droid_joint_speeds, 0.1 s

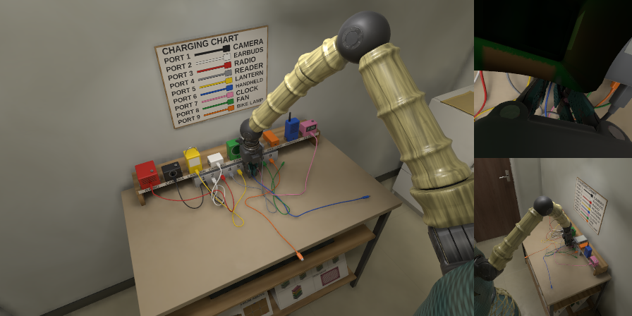R joints 148 33 -22 102 -30 -32 43, 631 -656 34, 5 -9 -99, -82 -57 1, 15. Torso joints 477. Base. Camera 477 211 852, 18 -74 -64, -98 -19 -5

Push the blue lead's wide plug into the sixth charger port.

[0.04, 0.00, -0.04, 0.07, -0.01, 0.14, 0.02, 0.73, 0.000, 0.000, 0.000, 0.00]
